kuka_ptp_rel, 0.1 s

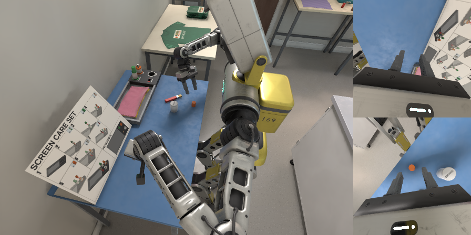R joints 56 71 -65 127 -75 89 -88, 259 -216 114, -37 29 -88, 61 79 0, 50. L joints 110 88 -100 131 -86 77 -49, 362 297 209, 29 -20 -93, 95 0 30, 40. Torso joints 403. Base. Camera 168 583 839, 14 -62 -77, -98 -22 0

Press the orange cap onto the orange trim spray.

R: PTP_REL {A1 -1.89, A2 -0.57, A3 -1.24, A4 -0.15, A5 -2.55, A6 -1.34, A7 -1.31}
R: GRIP(53.0)
L: PTP_REL {A1 0.02, A2 -0.02, A3 0.02, A4 0.04, A5 -0.01, A6 0.02, A7 0.06}
